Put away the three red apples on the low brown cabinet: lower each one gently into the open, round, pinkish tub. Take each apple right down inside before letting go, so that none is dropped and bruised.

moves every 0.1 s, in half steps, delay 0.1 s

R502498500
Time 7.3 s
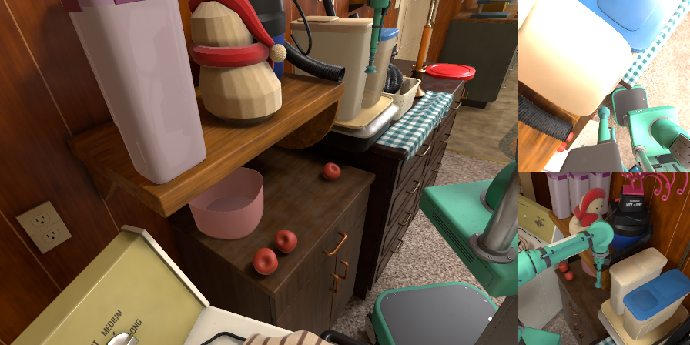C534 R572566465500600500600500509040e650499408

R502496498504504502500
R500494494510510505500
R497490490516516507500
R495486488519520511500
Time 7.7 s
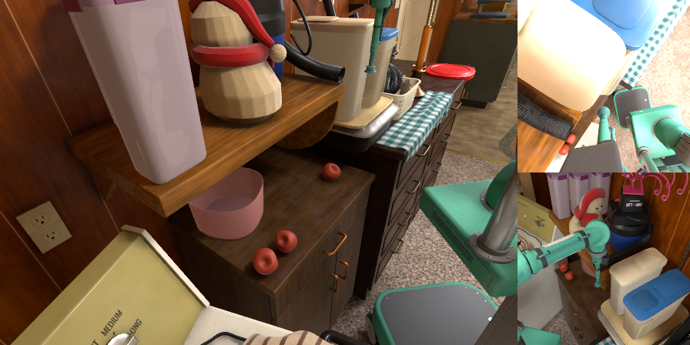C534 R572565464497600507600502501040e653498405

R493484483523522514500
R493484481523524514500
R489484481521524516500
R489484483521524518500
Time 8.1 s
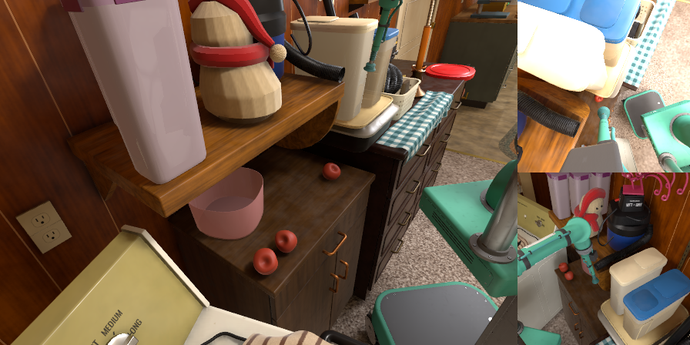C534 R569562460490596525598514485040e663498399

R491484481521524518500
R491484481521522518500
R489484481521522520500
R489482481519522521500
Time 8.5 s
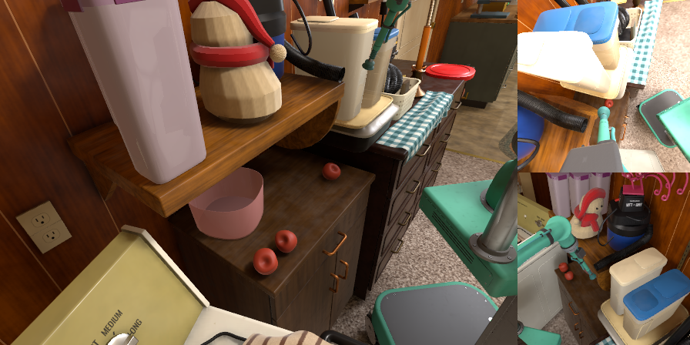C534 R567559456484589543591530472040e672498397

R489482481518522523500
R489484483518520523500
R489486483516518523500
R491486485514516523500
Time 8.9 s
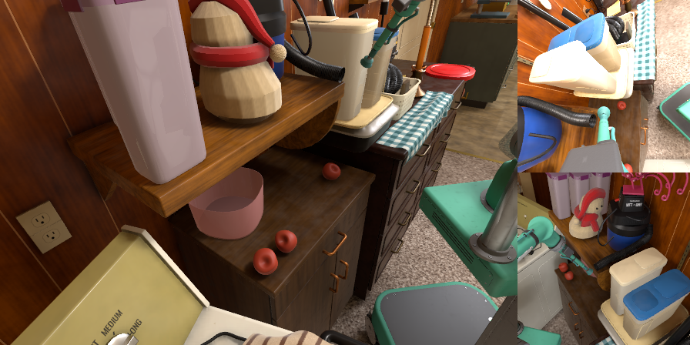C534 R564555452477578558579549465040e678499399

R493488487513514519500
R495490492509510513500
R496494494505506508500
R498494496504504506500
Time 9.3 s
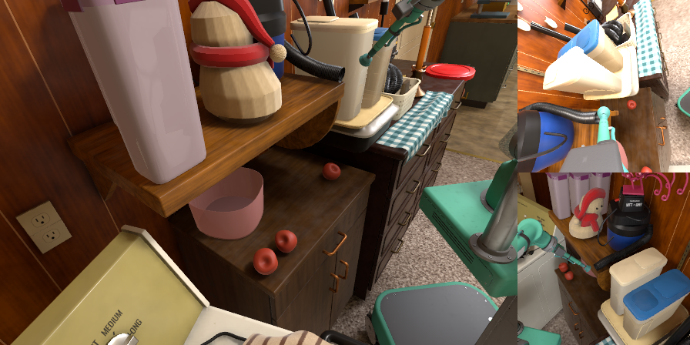C534 R562553449474571566571560463040e679500401

R500496498502502504500
hold
hold
hold
hold
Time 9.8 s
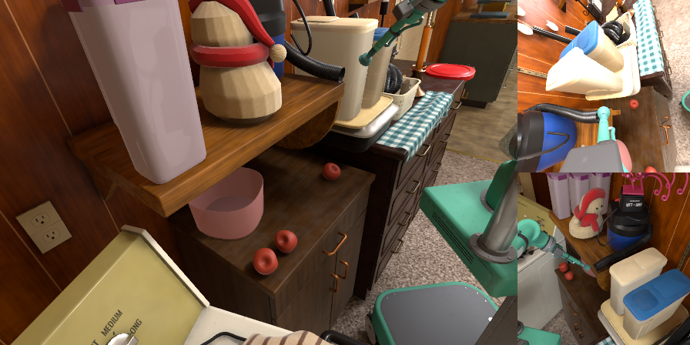C534 R562553449473570566569562463040e679500401

R504498502
hold
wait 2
R502500502
R502508502e500508500
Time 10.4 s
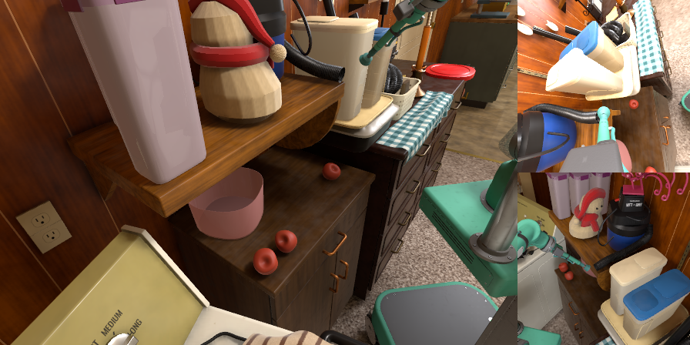C534 R563553449473570566569562463040e679500401

R502516502e500518500
R502524500e500526500
R502530500e500534500
R502538500e498540500
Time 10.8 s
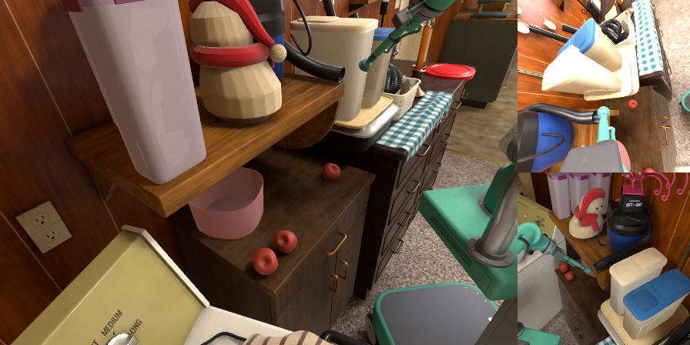C534 R563559449473570566569562463040e680505401

R500544502e498542500
R500550502e498542500
R502548502e500542500
R502542500e500542500
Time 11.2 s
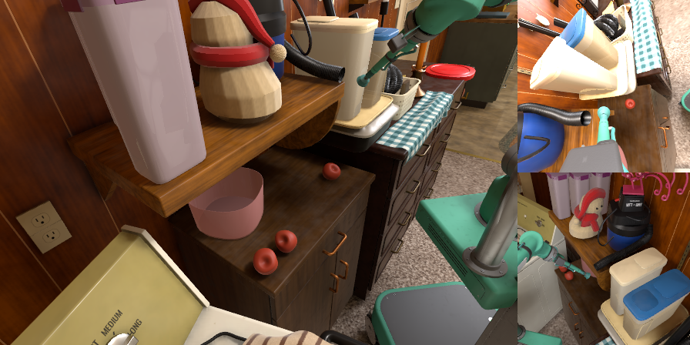C534 R563570449473570566569562463040e679514401

R502538500e500542500
R502538500e500542500
R502538502e500540500
R500538502e500540500
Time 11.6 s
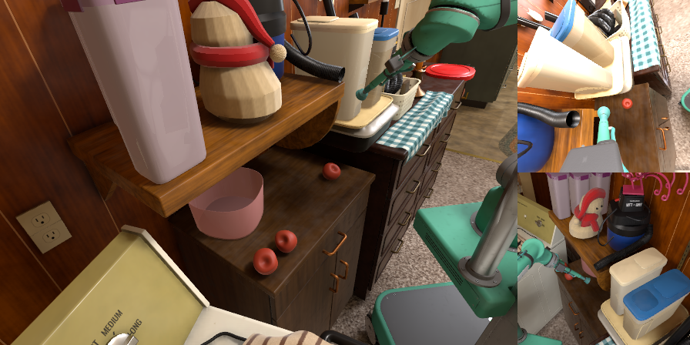C534 R563579449473570566569562463040e679523401

R500540500e498540500
R502538500e500540500
R502536502e500540500
R502540502e500540500
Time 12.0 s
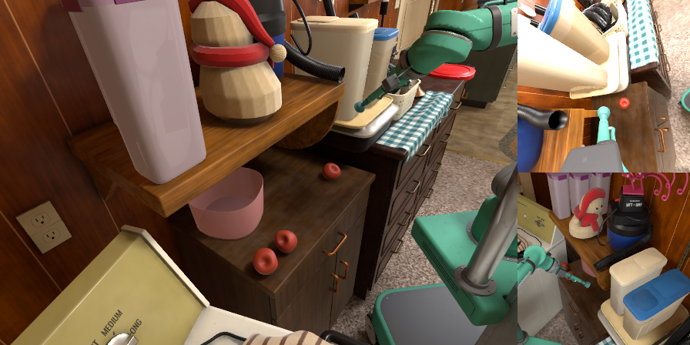C534 R563587449473570566569562463040e679532401

R502540500e500540500
R502536500e500540500
R500538500e500540500
R500540502e498540500
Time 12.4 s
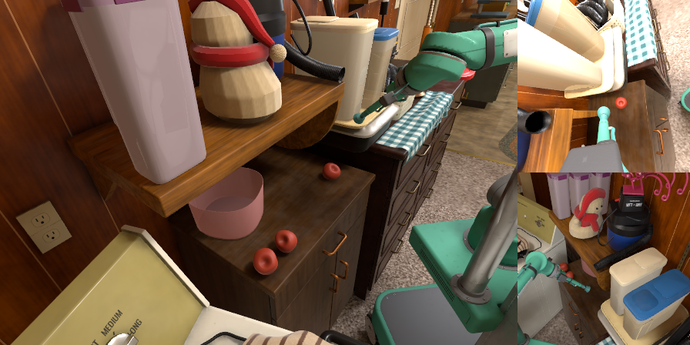C534 R563596449473570566569562463040e679541401

R502540502e500540500
R502538500e500540500
R502538500e500540500
R500538500e500540500
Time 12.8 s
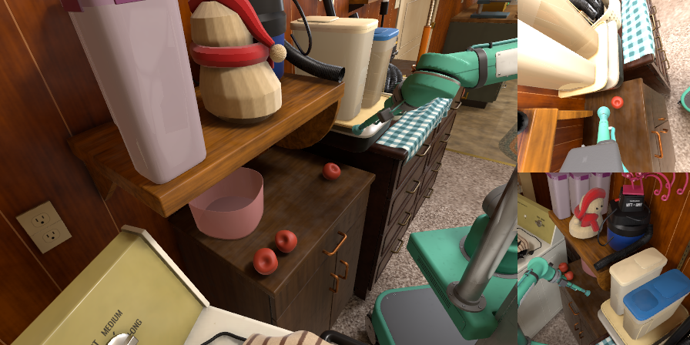C534 R563605449473570566569562463040e679550401

R502538502e500540500
R502536502e500540500
R502538500e500540500
R500538500e498540500
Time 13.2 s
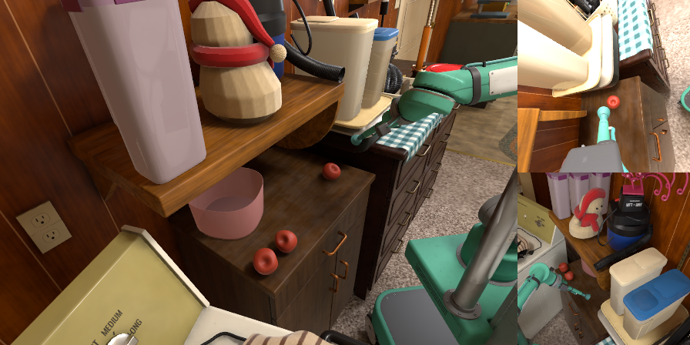C534 R563614449473570566569562463040e679559401

R500538500e498540500
R502538502e500540500
R502538502e500540500
R502534500e500540500
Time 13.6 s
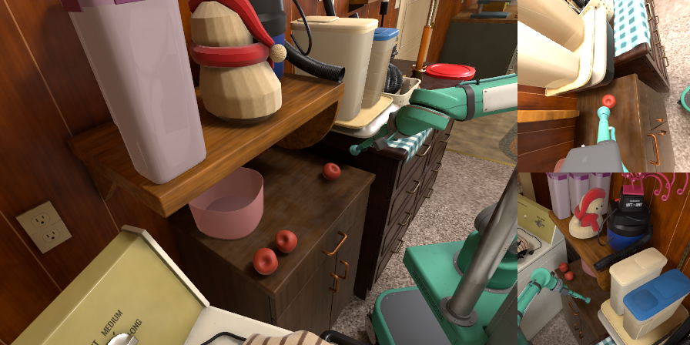C534 R563623449473570566569562463040e679568401

R500526500e500540500
R502518500e500528500
R502510502e500514500
hold
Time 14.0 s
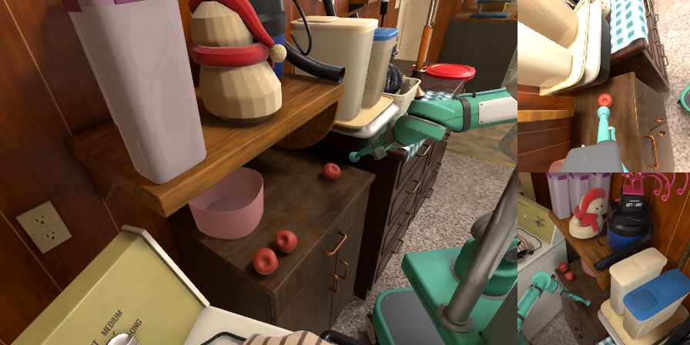C534 R563627449473570566569562463040e680574401

hold
hold
R495516514500502500460
R488534531
R481550545500500500500
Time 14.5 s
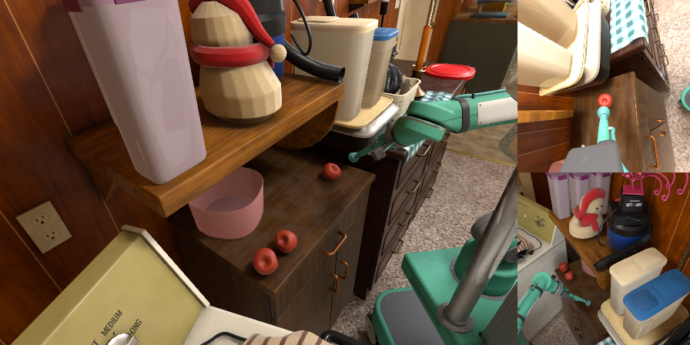C534 R562630451474570567569562462040e677574400

R476558550
R476560554
R478558553
R483548545
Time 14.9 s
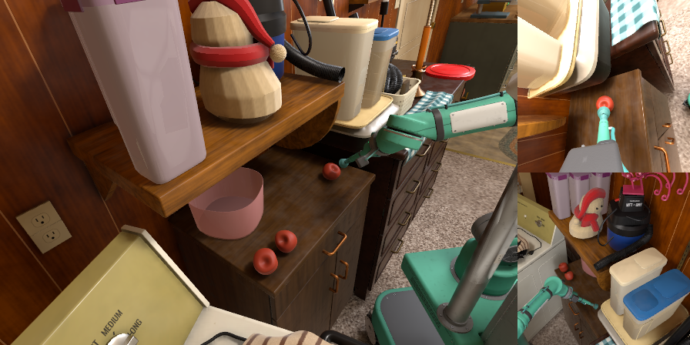C534 R557642463474570566569561462000e669573399

R487536537
R490524527
R493518520
R495514514
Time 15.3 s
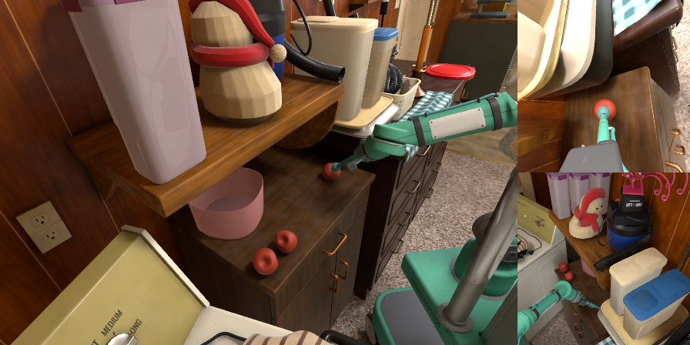C534 R554650470474570566569562462000e664572399

R497512512
R499506508
R500500502
R503486492
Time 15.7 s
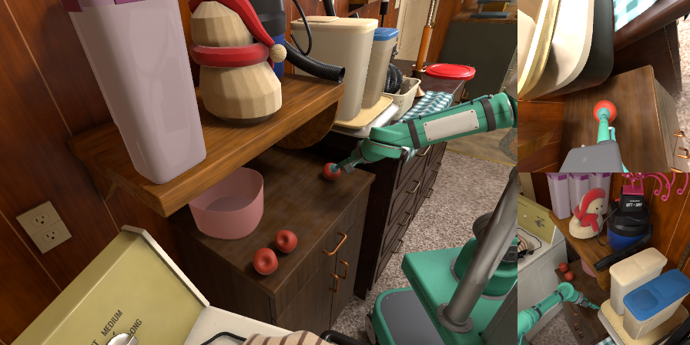C534 R553652472474570566569562462000e663572400

R505476482
R506474476
R500478468502500500500
R491486455504500502500
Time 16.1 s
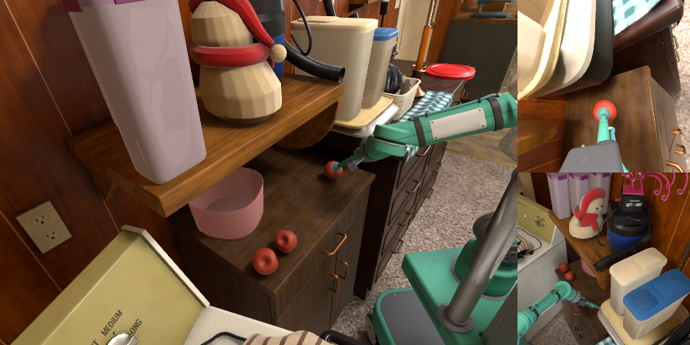C534 R554648467473570567569562463000e667573399

R484492445506500502500
R474494444506498500500
R464492447508498501500
R453486455508498503500
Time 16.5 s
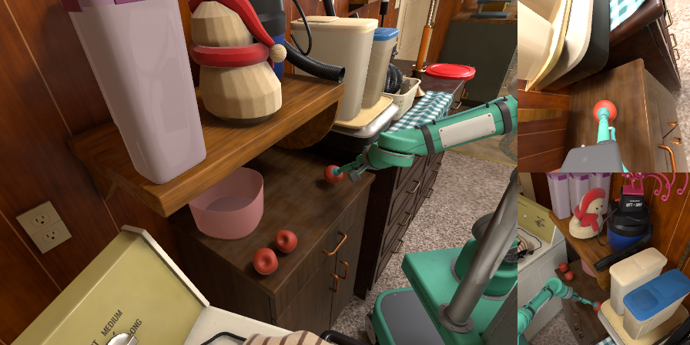C534 R550646455471566569568565466000e664572400

R443478460510498505500
R430468467512498505500
R424462473514498505500
R429462479512498505500
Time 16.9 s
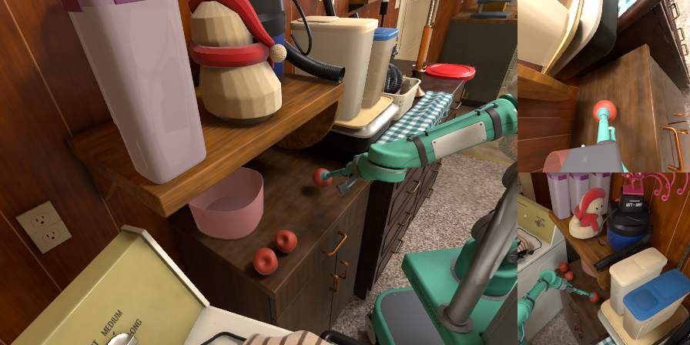C534 R536640446469560574567569472000e651573399

R441464486512498505500
R457472491510498505500
R470480496506498504500
R482486499504500502500
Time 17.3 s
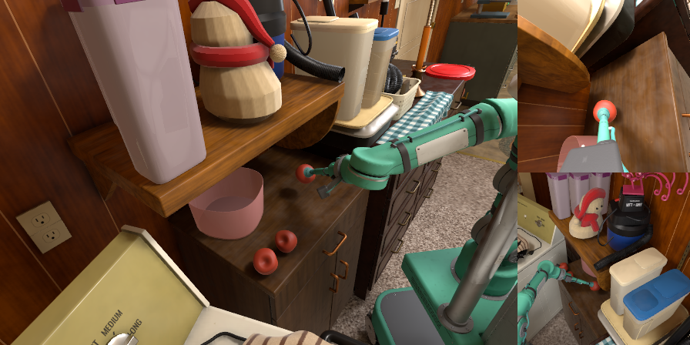C534 R524633443466553578565573478000e643574398

R488492499504500502500
R492496499
hold
hold
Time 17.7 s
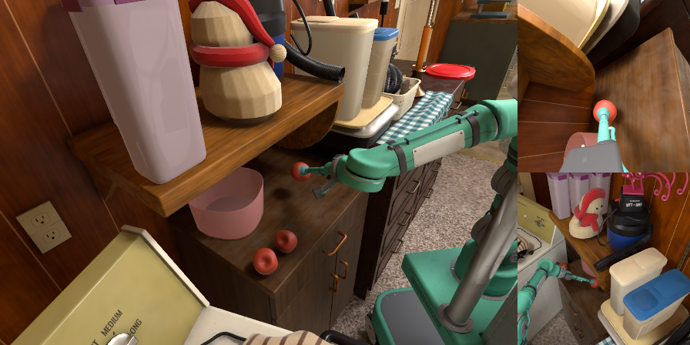C534 R522632443465551578564574480000e642574398

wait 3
R498500504
hold
hold
R500500502
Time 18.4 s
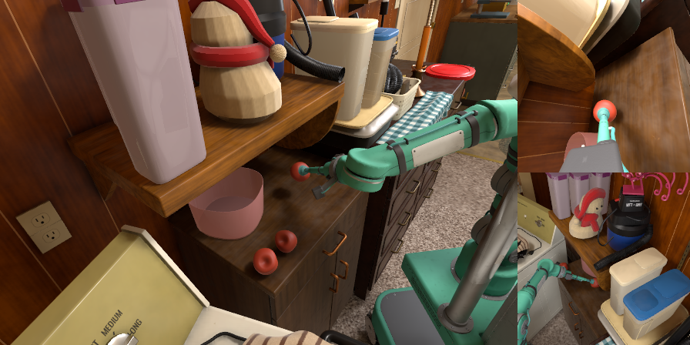C534 R522632443465552578564574480000e642574398

hold
R496498502
R476484498504500500500
R452470495510500503500
R432458491514498507500
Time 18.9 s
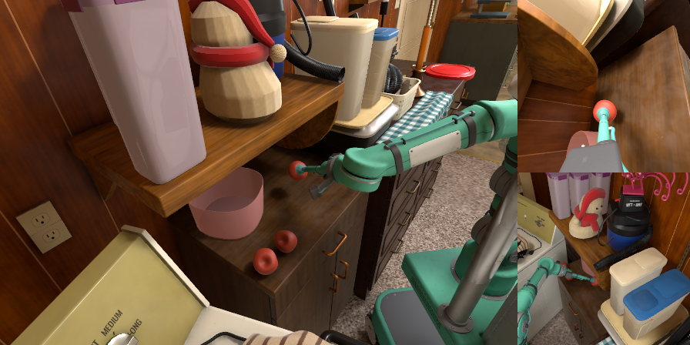C534 R517629442465549580564575482000e637575397

R420450490515496509500
R414450492518496507500
R412458492518496507500
R411472490515496509500
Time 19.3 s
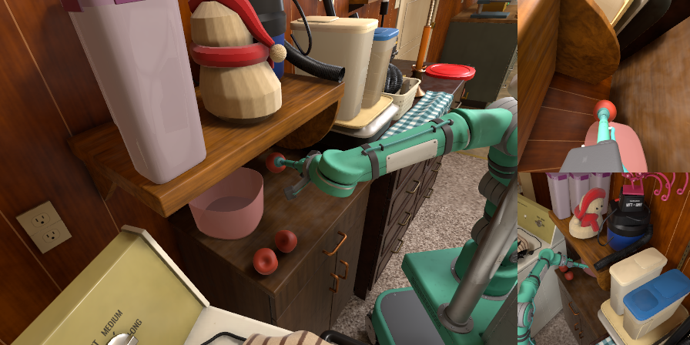C534 R499619440461538584560580492000e622580394

R412484492514496507500
R416494496
R422498500500498500500
R436508503
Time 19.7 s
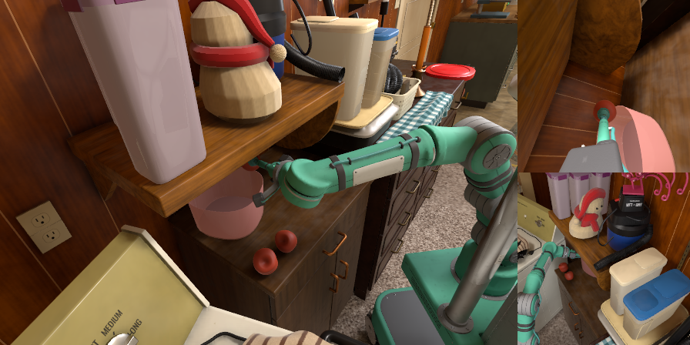C534 R480617439459534585558581496000e606589391

R448522504502498502500
R452540505506500504500
R456556505508500505500
R464566505504500502500
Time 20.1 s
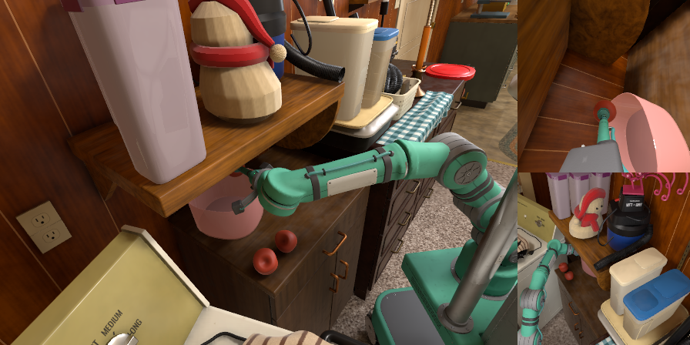C534 R469625439459531586557582498000e595597390

R473564508498500498500
R485552507490502495500
R494538506484502493500
R500530506477502490500
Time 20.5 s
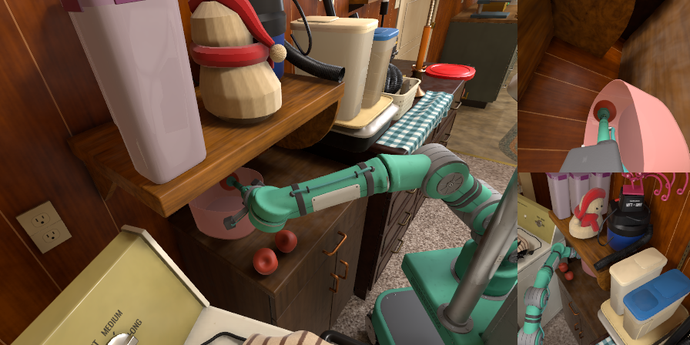C534 R465637440460537584560580492000e590602390

R503530508473502488500
R505530508473502488500
R508530507473500488500
R506524504479500490500
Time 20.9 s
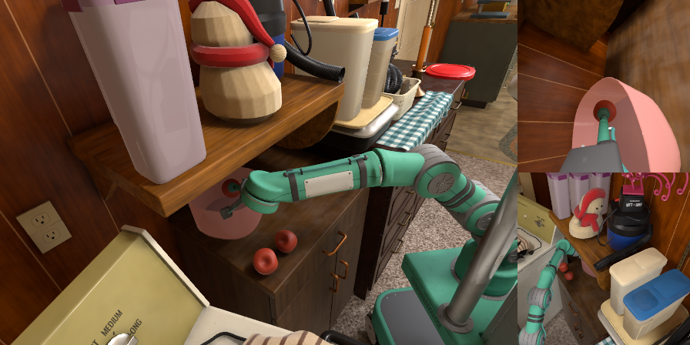C534 R466644442465557574566571476000e588603394

R506520504484502493500
R504522502490502493500
R502516502494500496500
R502516502496500498500
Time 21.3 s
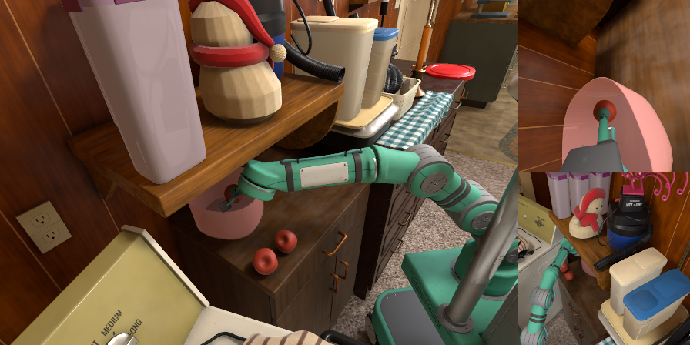C534 R467649442468565569569566470000e587605396

R502514502
R500508502
hold
hold
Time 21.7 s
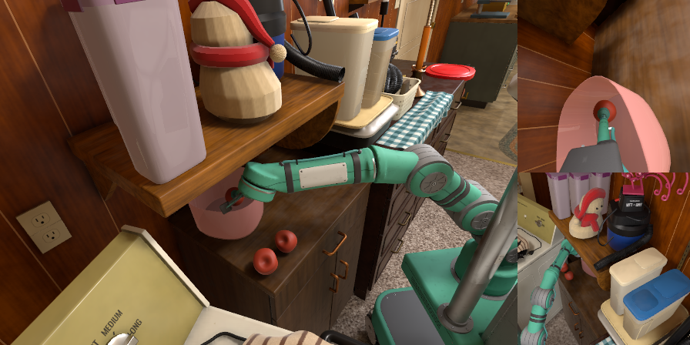C534 R467651442469566569569565469000e587605396

R500502502
R500504502
hold
hold
R500502502498500500530
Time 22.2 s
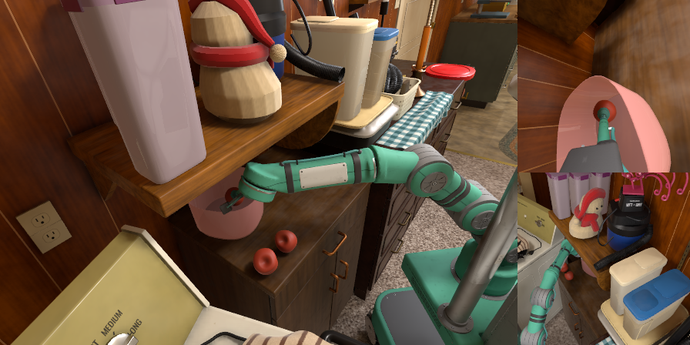C534 R467651442468565569569566469000e587604396

hold
hold
R502500500
R507488490502500500500
